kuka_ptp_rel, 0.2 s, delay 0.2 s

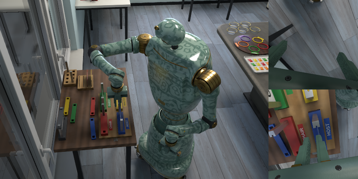R joints 96 32 -84 116 127 -116 67, 429 -99 929, 0 0 -100, -82 57 0, 14. L joints -3 9 -8 125 61 -139 76, 318 234 685, 0 0 -100, -18 98 0, 110. Torso joints 257. Base. Camera 1097 776 2029, -50 -55 -67, -75 66 2

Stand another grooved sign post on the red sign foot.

R: PTP_REL {A1 -0.94, A2 8.47, A3 1.64, A4 1.77, A5 0.53, A6 -0.48, A7 -6.50}
R: GRIP(25.8)
